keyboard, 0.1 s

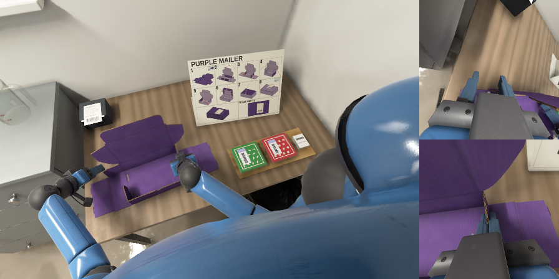R -126 783 367, -30 72 63, 90 -1 43, 6. L -462 777 300, 14 74 65, 80 -47 36, 46. Base. Camera 1599, 0 86 50, 100 0 0

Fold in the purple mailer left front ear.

R> x6 L> d2 w2
